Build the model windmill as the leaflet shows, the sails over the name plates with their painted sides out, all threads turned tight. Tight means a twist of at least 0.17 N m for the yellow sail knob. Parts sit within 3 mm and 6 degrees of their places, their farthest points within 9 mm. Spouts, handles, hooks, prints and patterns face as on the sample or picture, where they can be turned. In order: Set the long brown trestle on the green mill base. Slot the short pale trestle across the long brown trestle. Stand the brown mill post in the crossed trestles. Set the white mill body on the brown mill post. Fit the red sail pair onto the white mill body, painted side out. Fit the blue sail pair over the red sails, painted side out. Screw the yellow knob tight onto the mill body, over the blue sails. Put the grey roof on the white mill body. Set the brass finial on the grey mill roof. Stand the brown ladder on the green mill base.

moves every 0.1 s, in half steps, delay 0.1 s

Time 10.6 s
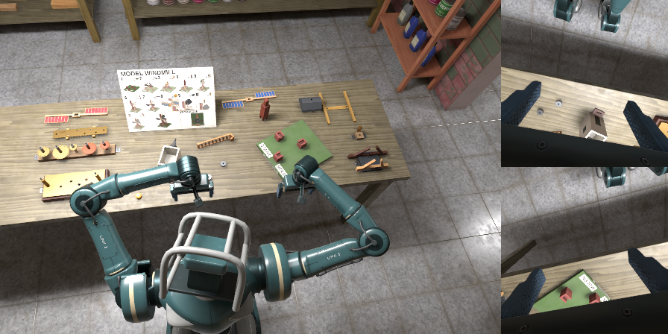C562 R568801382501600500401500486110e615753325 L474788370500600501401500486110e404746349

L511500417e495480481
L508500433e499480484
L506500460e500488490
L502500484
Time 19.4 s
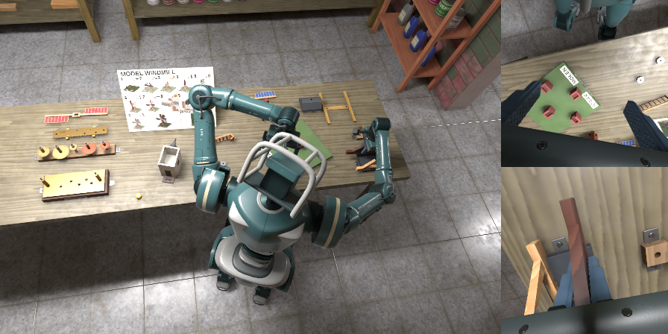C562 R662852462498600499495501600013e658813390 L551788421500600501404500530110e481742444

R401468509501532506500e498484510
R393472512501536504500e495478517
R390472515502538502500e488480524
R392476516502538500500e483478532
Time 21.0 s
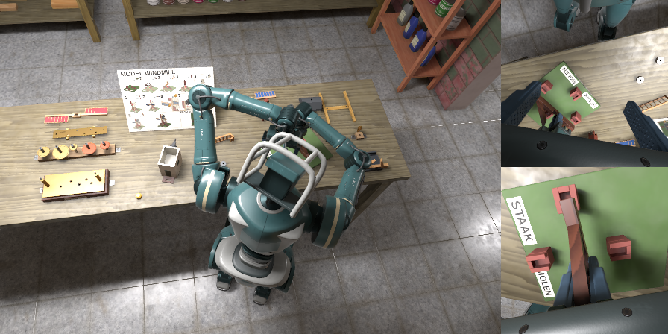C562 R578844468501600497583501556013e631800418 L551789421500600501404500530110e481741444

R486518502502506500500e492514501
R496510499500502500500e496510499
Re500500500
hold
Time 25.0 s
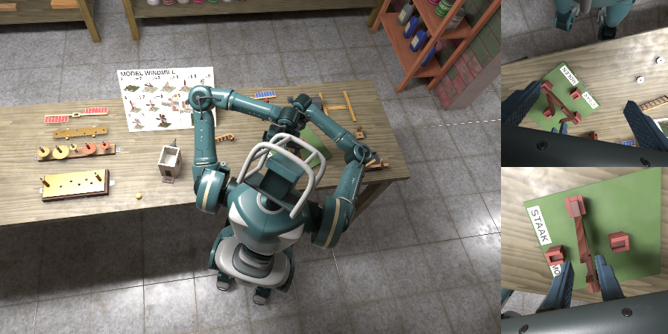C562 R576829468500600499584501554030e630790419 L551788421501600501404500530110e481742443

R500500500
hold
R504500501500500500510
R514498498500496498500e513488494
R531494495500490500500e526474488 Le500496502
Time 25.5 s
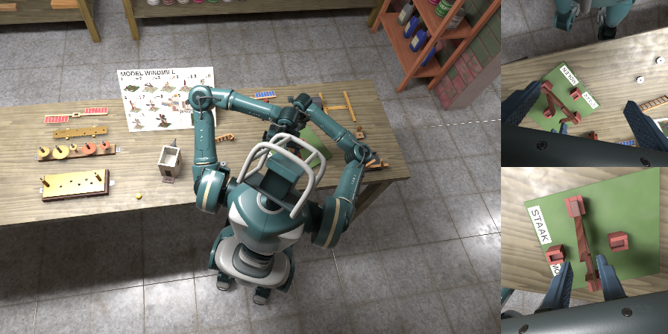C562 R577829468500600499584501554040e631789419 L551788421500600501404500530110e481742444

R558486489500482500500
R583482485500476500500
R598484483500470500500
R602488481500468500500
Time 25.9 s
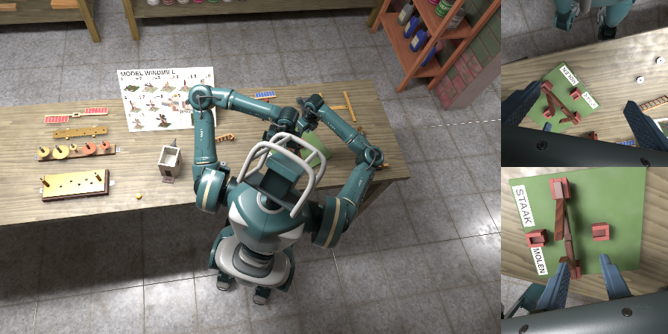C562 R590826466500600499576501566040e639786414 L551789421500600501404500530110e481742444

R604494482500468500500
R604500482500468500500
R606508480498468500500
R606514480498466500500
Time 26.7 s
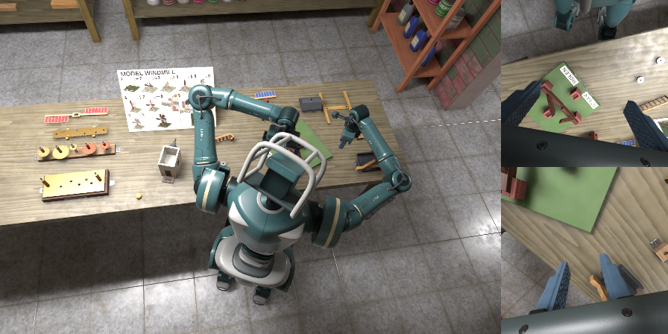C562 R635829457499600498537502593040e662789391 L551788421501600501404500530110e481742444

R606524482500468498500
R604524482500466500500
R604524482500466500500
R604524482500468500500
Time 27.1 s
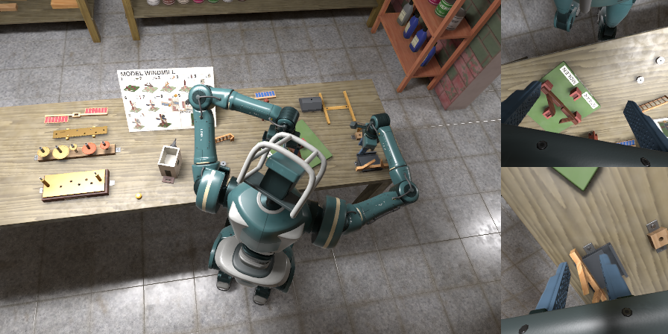C562 R660835452499600499510502599040e669791379 L551788421501600501404500530110e481742444

R604522482500468498500
R600522483500468498500
R579518486500476500500
R552512490500484500500
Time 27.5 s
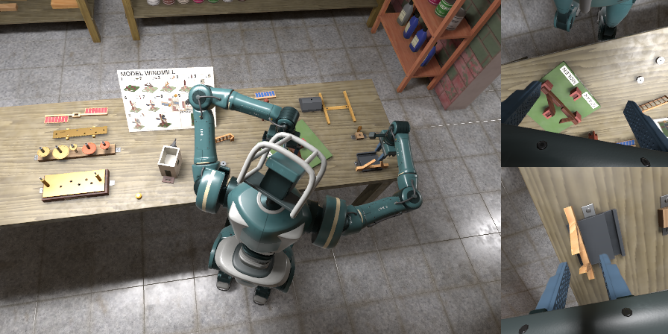C562 R680840447499600498489501599040e670792374 L551788421501600501404500530110e481742444

R525504496
R508502499500496498500
hold
hold
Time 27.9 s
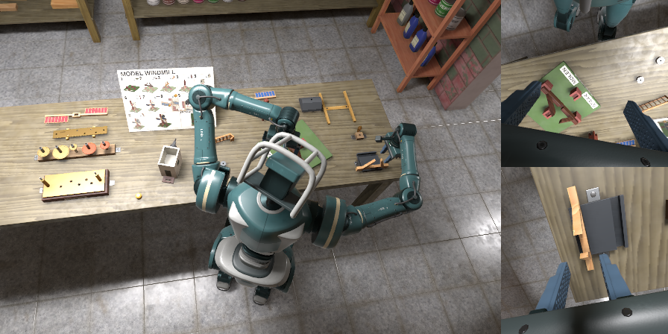C562 R684840447499600499485501599040e670792374 L551788421500600501404500530110e481742444

hold
hold
R498498500
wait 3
R500510500
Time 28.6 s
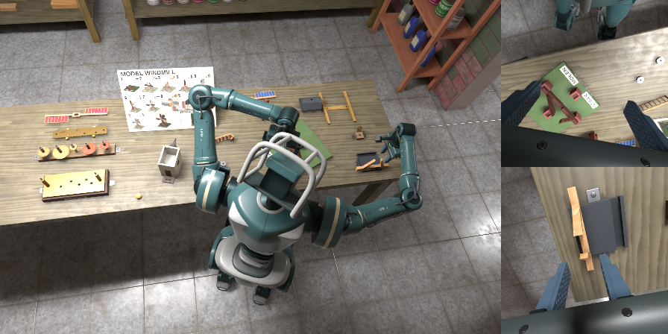C562 R683840447499600499485501599040e670792374 L551788421500600501404500530110e481742444

R500522500
R500540500
R500556500500502502500
R500566500
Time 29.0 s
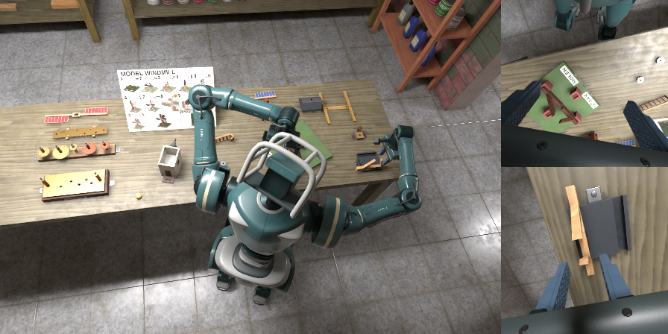C562 R683848447499600498486501599040e670795374 L551788421500600501404500530110e481742444

R500566500
R498558500
R498546502
R500530502
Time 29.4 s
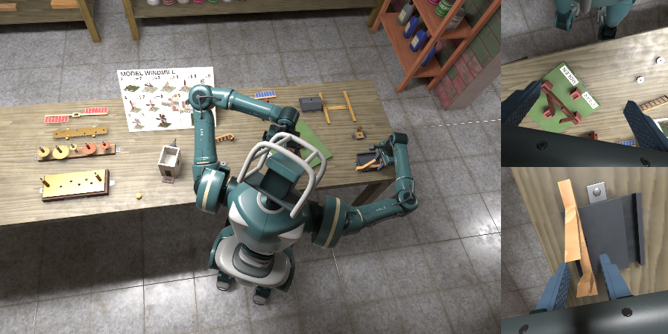C562 R683859447499600498486501599040e670798374 L551788421500600501404500530110e481742444

R500516500
R502506498
hold
hold
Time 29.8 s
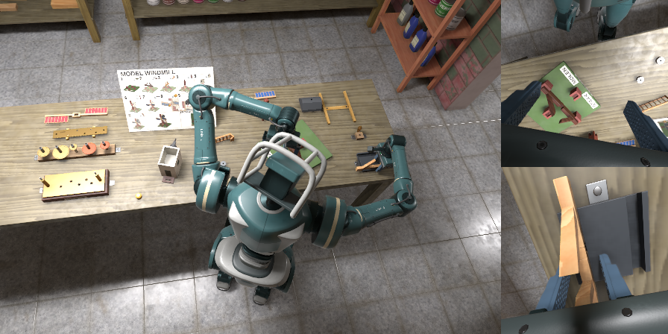C562 R683863447499600498486501599040e669800375 L551788421500600501404500530110e481742444

R500500500500500500460
hold
hold
hold
hold
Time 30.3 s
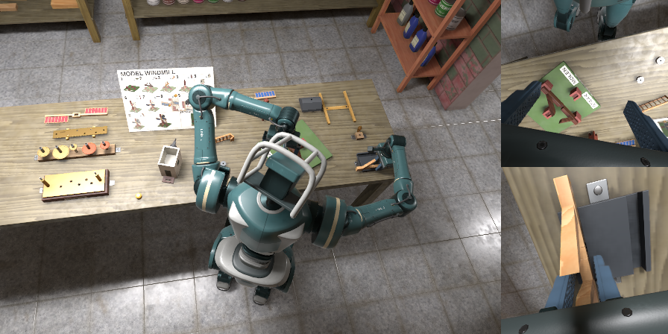C562 R683863447499600498486501599021e669800375 L551788421500600501404500530110e481742444

hold
hold
hold
R500490500
R498480500e503486496
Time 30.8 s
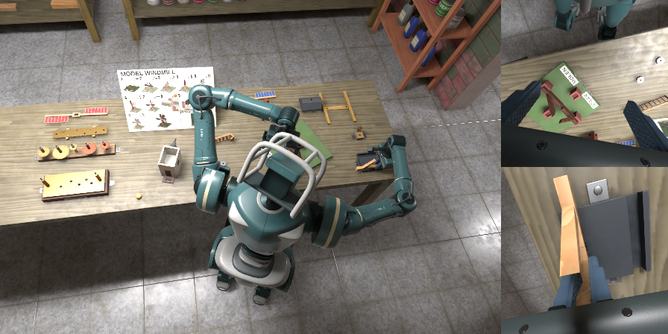C562 R683862447499600498486502599013e669800374 L551788421500600501404500530110e481742444

R490466502
R477456505500498500500
R458452508500494500500
R442454511500492500500
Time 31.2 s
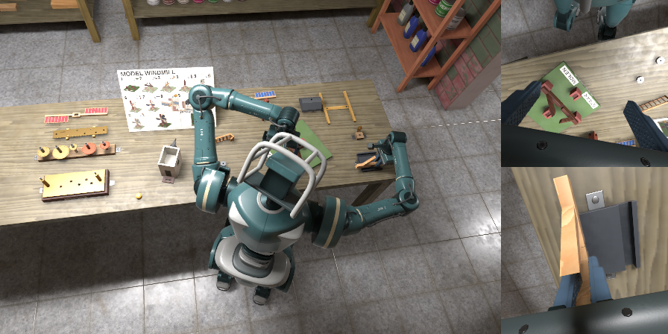C562 R680855447499600498485501599013e670797374 L551788421500600501404500530110e481742444

R423460514500490500500
R408466516500490500500
R398468519500488502500
R396470518500488502500
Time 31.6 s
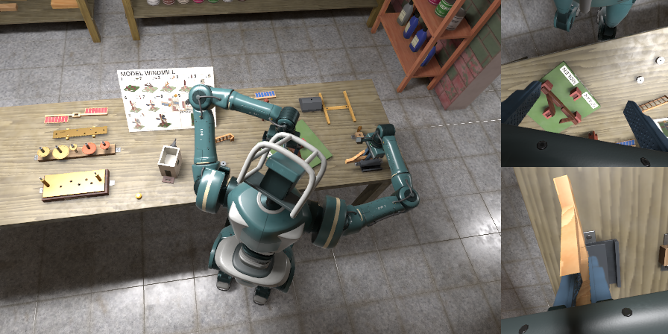C562 R660846451500600499477501597013e669794378 L551788421500600501404500530110e481742444

R396472518500488500500
R398472519500488500500
R398472519500488502500
R398472517500486502500e472484550
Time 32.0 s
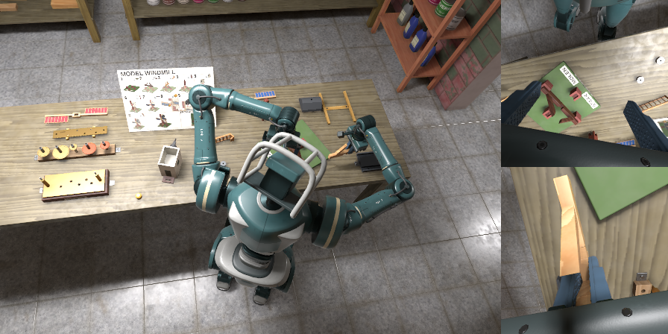C562 R638840456500600499468501595013e664793387 L551788421500600501404500530110e481742444

R398470519500486500500
R398470519500488500500
R396472518500488500500
R398472519500488500500
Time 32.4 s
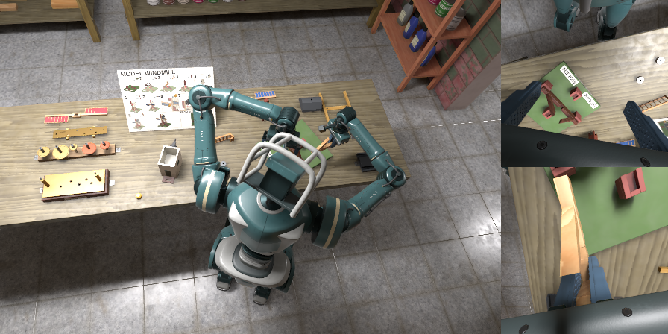C562 R616834460500600499459501591013e656790399 L551788421500600501404500530110e481742444

R398470519500488502500
R398472519500488502500
R404478517500488500500
R412484517500490500500
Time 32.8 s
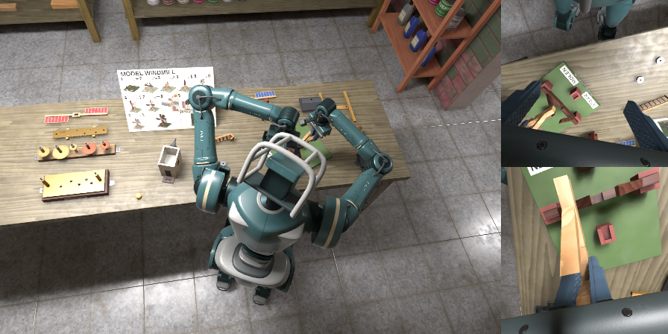C562 R598828464500600498452502588013e647788408 L551788421500600501404500530110e481742444

R429498513500492500500
R448514508502494500500
R471532506502496500500
R488546502500498502500
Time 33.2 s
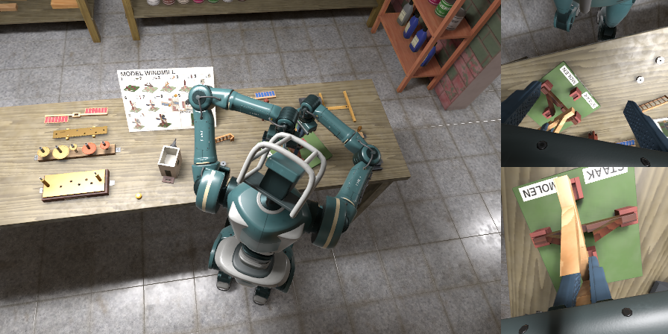C562 R584829467501600499447501585013e637787416 L551788421500600501404500530110e481742444

R496554501
R500554500
R500540498
R500526498
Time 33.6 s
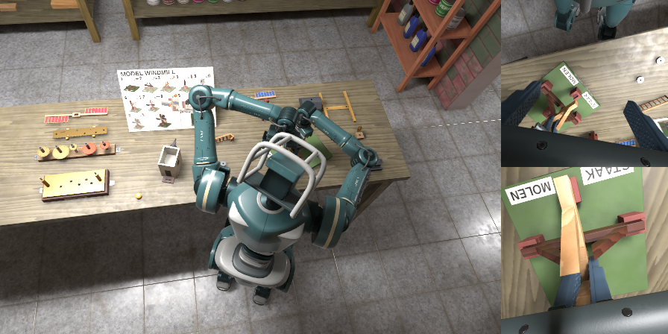C562 R583840467500600498447501585013e636792416 L551788421500600501404500530110e481742444

R500512500
hold
R500500500
hold
R500502500
R500508498500498500500
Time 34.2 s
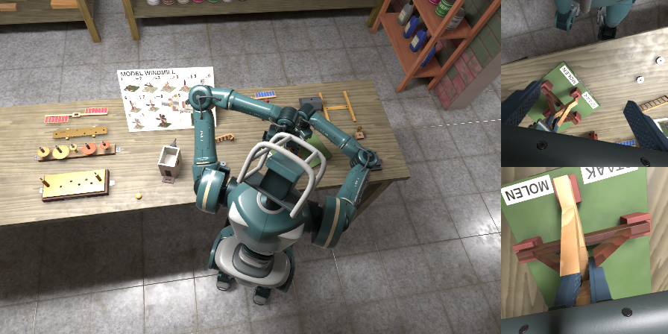C562 R583843467500600498447501585013e636794416 L551788421500600501404500530110e481742444

R501514496
R500514498
R500510500
R500508500
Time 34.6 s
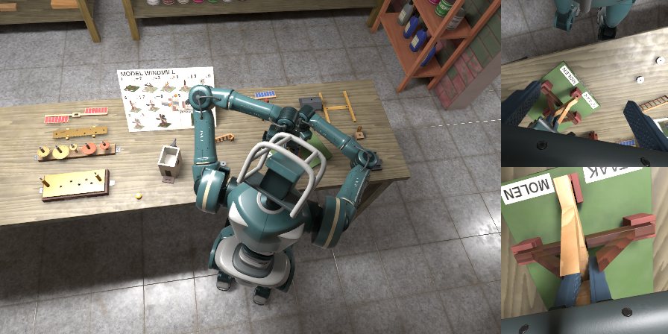C562 R583845467500600498446501584013e637795416 L551788421500600501404500530110e481742444

R498506500
R500504500
hold
R502500498
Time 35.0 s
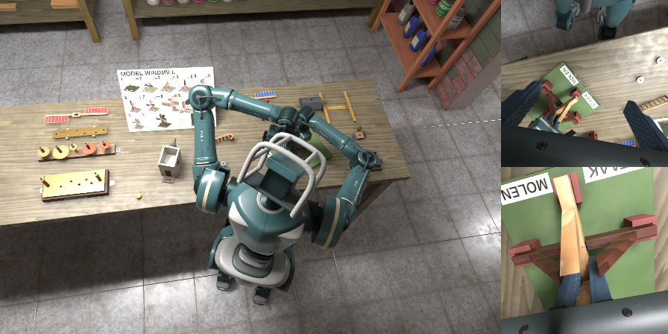C562 R583847467500600498446501584013e637796415 L551788421500600501404500530110e481742444

hold
R500502498
R500504500
R500506500
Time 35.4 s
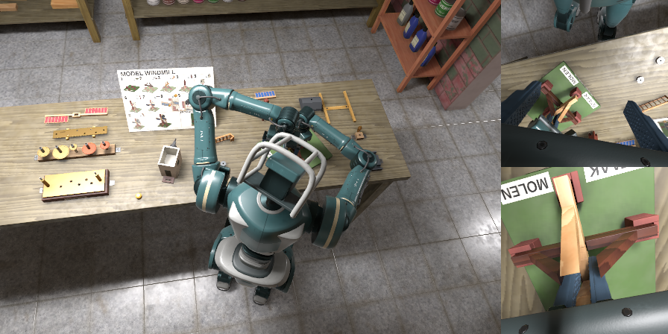C562 R583847466500600498446501584013e637796415 L551788421500600501404500530110e481742444

R500506502
R498506502
R500506500
R500504500
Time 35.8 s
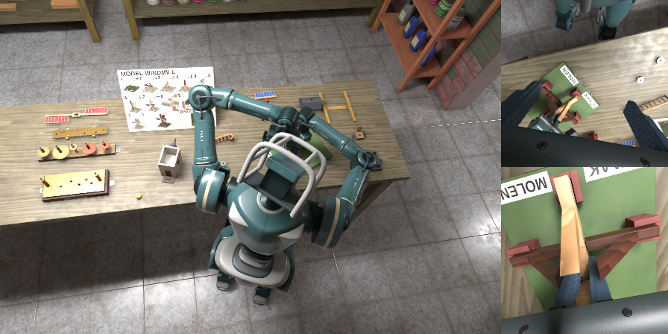C562 R583848467500600498446501584013e637797415 L551788421500600501404500530110e481742444

hold
hold
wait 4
R498502500
hold
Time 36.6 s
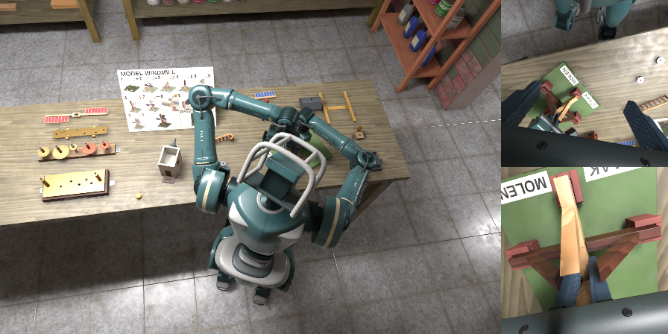C562 R583848467500600498446501584013e637797415 L551788421500600501404500530110e481742444

R498504498
R500504500
R502506500
R500506500
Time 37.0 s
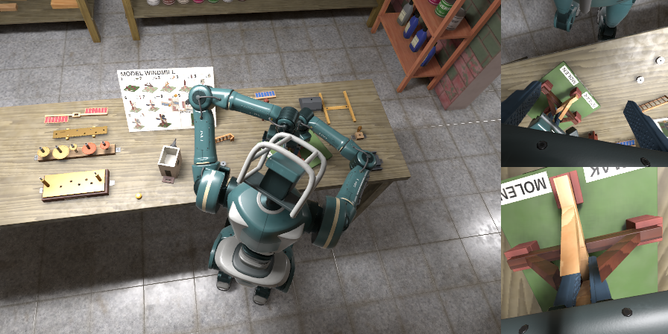C562 R583849467500600498446501584013e637797415 L551788421500600501404500530110e481742444

R500506500
R500504500500498498500
R500504500500500498500
R500504500500502500500
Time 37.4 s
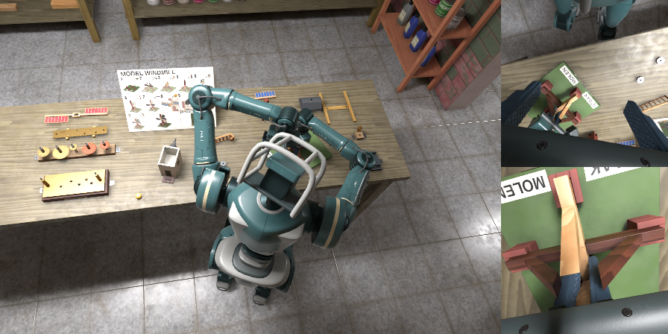C562 R583850467501600499446502584013e636798415 L551788421500600501404500530110e481742444

R500506500
R500506500
hold
hold
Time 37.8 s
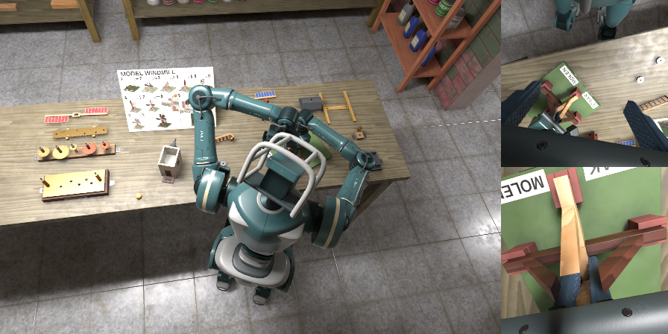C562 R583851467500600498447501585013e636798415 L551788421500600501404500530110e481742444

hold
R500502500
R500504500
R500506500
R500508500
R500508500
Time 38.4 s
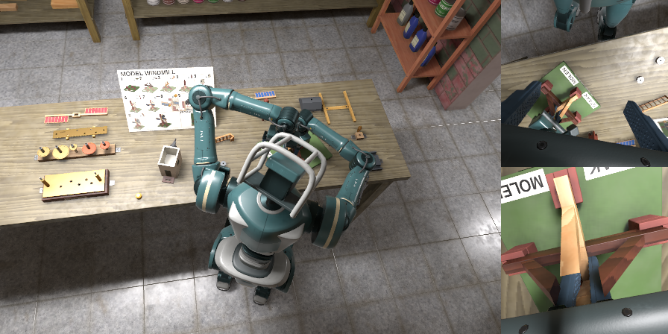C562 R583852467500600498447501585013e636798415 L551788421500600501404500530110e481742444

R500508500
R500510498
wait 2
R500504500
R500502500500500500515
R500500500
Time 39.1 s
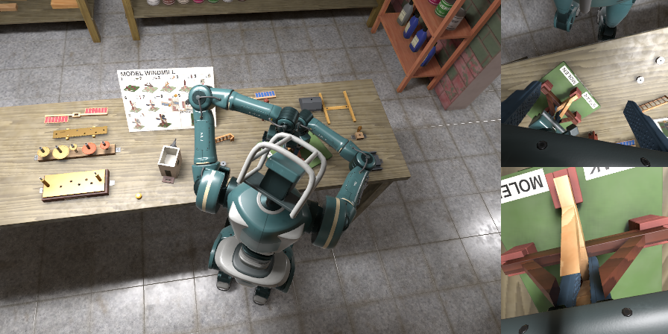C562 R583852467500600498447501585013e637799415 L551789421500600501404500530110e481742444

hold
hold
R500498500
R500488500
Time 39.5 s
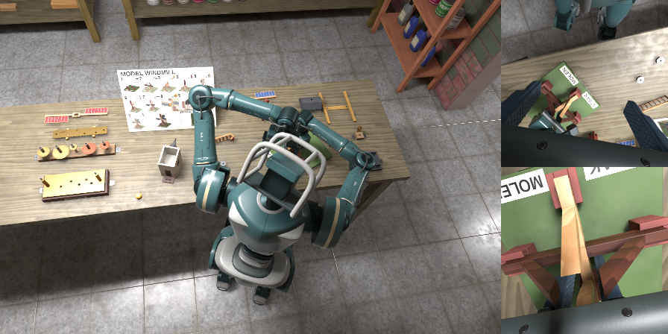C562 R583852467500600499447501585028e637799415 L551788421500600501404500530110e481742444

R500474500
R500452500
R500434502
R500422502
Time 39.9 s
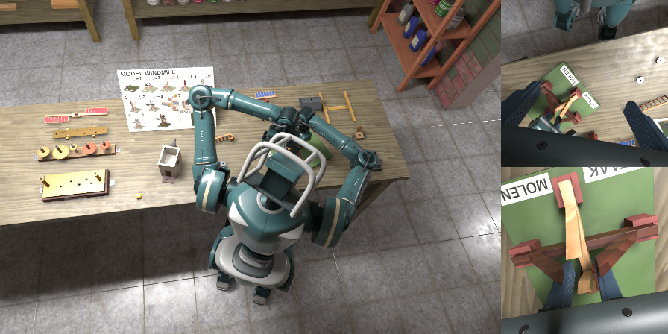C562 R583845467500600499447501585028e637796415 L551788421500600501404500530110e481742444

R500422502
R500438502
R500458500
R500480500500500498500
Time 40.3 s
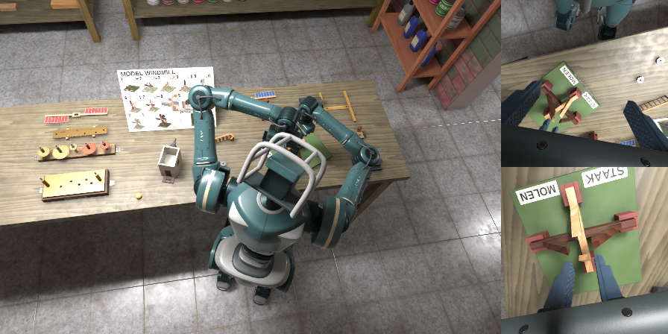C562 R583830467500600499447501585028e636788416 L551788421500600501404500530110e481742444

hold
hold
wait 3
R502502500
hold
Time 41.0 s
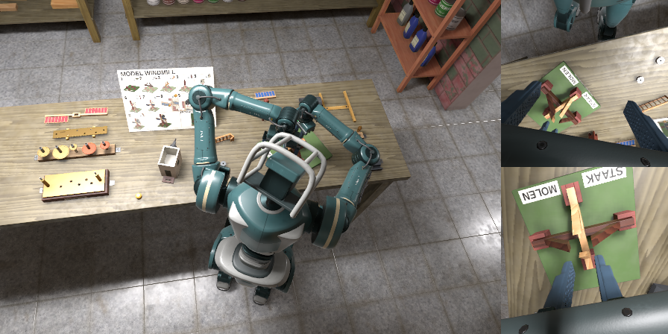C562 R583828467501600499447501585028e636787416 L551788421500600501404500530110e481742444

hold
hold
R511494496 L499504508500494500460
R523486494 L500506516500488500460
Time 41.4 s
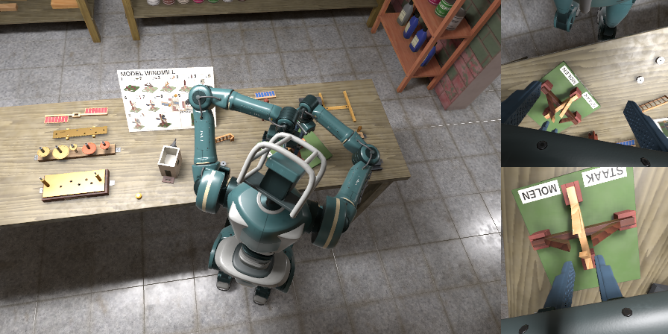C562 R583829467501600499447501585028e636787416 L551788421500600501404500529110e481742444

R544474489 L499512530498478498460
R561468483e545474469 L497518542498468498460
R574468479e553464460 L496520550498462498460
R578474478 L496520550498462498468
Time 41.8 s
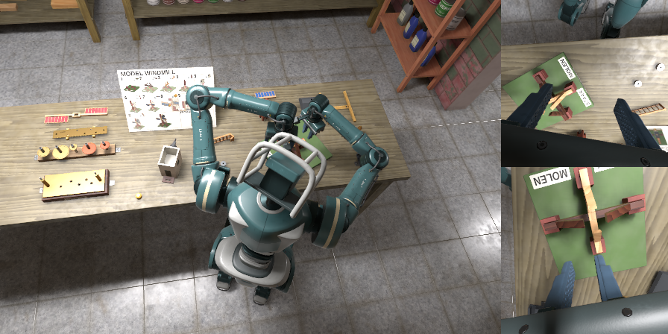C562 R596822463500600499447501585028e645782410 L551792430502600500400502507073e477744445

R583484476498500500500 L496520552499462496500
R585496477 L498520554499460496500
R584508479 L498522552498460498500
R582518478 L496522552498460498500e488506502
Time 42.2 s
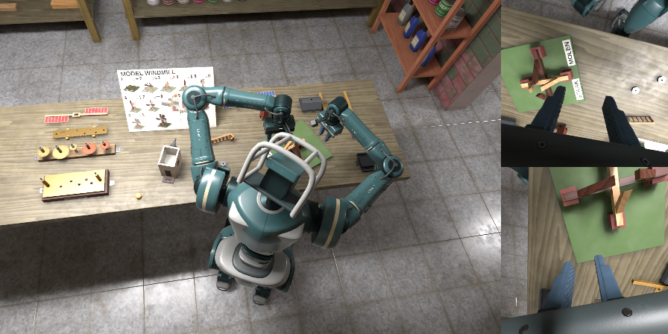C562 R611820458500600499447501585028e653781402 L550796440504600499402504482050e474746446

R580528478 L496520552499462496500
R574534479 L496520554499462496500
R559532483 L498522554498460498500
R538522490 L498520552498462498500
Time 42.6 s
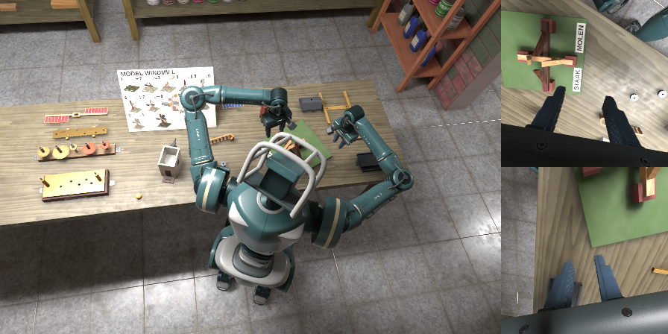C562 R629827453500600499447501585028e663786389 L550801452507600499413506451050e471749447

R519512495 L496520552498462498500
L496520554498460498500
L496520554499460496500
L496522554499462496500e500506502
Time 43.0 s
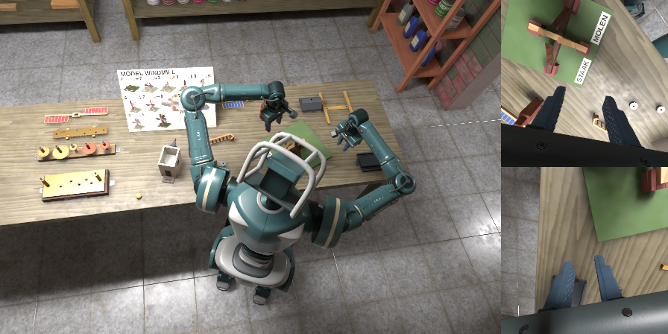C562 R631829452500600498447501585028e664786388 L549805464509600500431506428050e471752449

L498520552498462498500
L498520552500460498500
L498520552500460498500
L496520554499462496500
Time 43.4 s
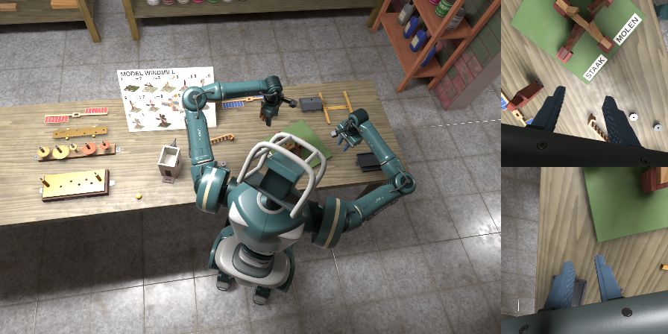C562 R631829452500600498447502585028e664786388 L548810475511599501455506411050e472754450

L496522554499462496500
L496522554498460498500
L496520552498460498500
L498520554499462496500
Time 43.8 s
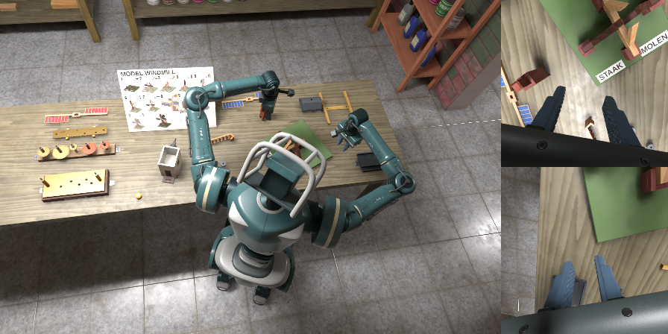C562 R631829453500600498447502585028e664786388 L548814485512599503479505402050e473756451

L496520554499462496500
L496522554498462498500
L498520554498462498500
L498520554498460498500
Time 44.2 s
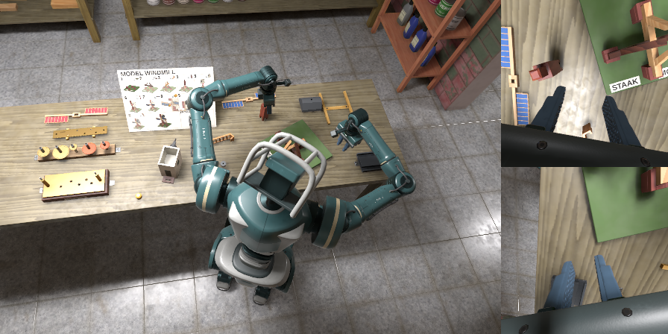C562 R631829453500600498447502585028e664786388 L547818496514599505507504400050e476759453

L496520554498460498500
L496520552501462496500e523510508
L496520552501462496500e525508506
L496518550498464498500e527516506
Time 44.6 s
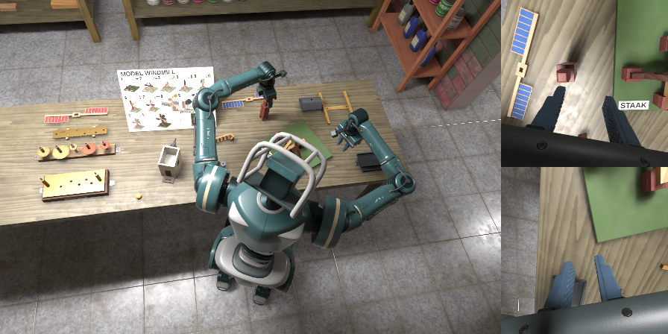C562 R631829453500600498447502585028e664786388 L546823508514599508536502407050e481762455

L496516542498470498500
L498510528500480498500
L498504514
L499502504500496500500
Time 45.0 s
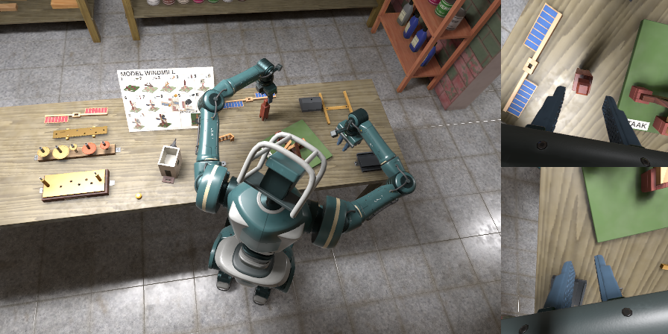C562 R631829453500600498447502585028e664786388 L546826515514599509553500415050e486765456

hold
hold
L502508500
L502518500
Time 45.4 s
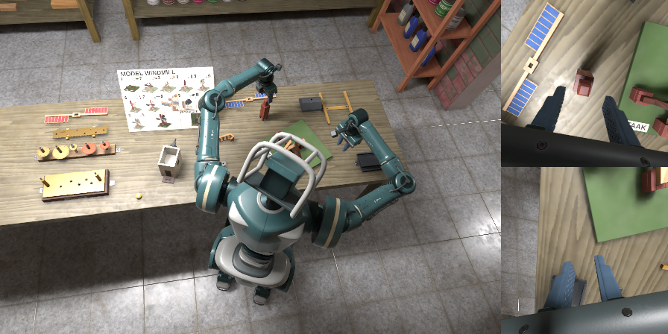C562 R631829452500600498447502585028e664786388 L546826515514599509554500416050e486766456

L504536503500502500500
L503548505
L505548505
L506540503
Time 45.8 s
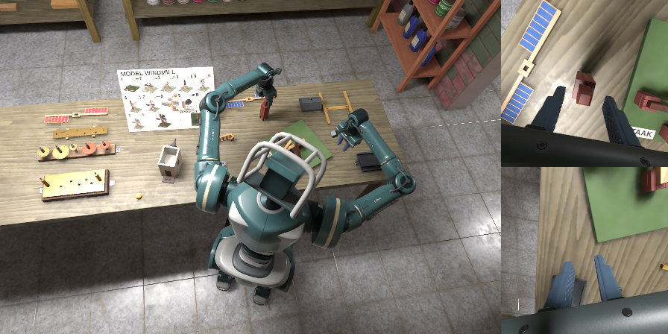C562 R631829453500600498447502585028e664786388 L546834516514599509553500415050e487769457

L504526503
L502516502
hold
hold
